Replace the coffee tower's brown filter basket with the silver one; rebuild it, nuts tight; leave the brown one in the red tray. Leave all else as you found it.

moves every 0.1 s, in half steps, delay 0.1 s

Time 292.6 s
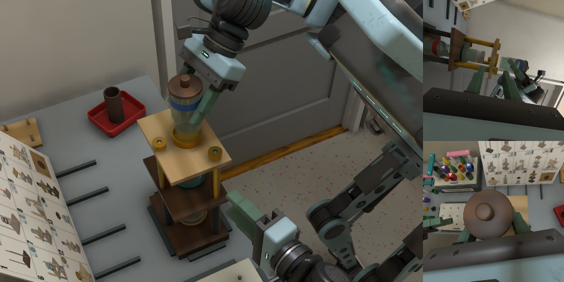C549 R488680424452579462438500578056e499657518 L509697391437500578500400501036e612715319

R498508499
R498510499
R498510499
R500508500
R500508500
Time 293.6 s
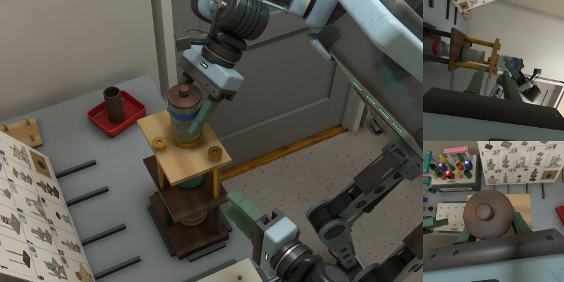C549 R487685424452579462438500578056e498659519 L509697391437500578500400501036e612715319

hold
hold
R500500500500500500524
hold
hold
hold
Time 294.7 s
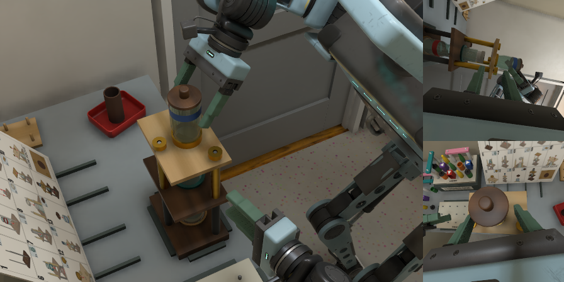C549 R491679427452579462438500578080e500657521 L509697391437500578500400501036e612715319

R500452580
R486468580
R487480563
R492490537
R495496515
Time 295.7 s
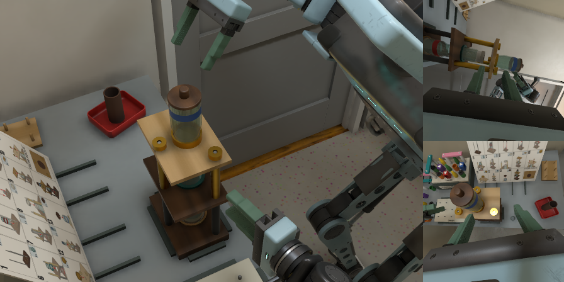C549 R491667449452579462438500578080e505656538 L509697391437500578500400501036e612715319

hold
hold
hold
hold
hold
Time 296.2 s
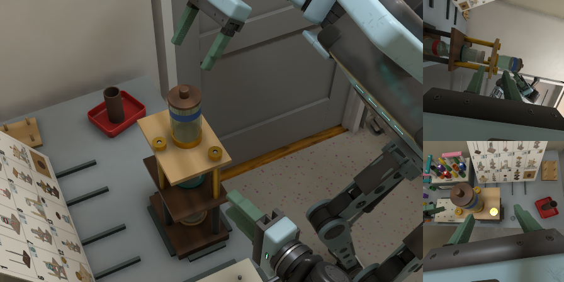C549 R491667448452579462438500578080e505656538 L509697391437500578500400501036e612715319

done
